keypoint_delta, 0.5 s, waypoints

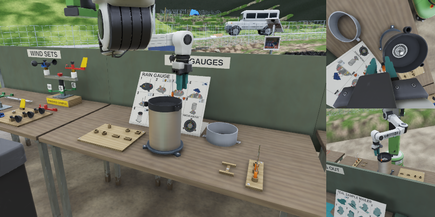R 92 247 1040, 0 100 0, -73 0 -68, 26. Base. Camera 548, 0 33 95, 100 0 0

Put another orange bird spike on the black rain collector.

R637557369496499495502499501 B500500500
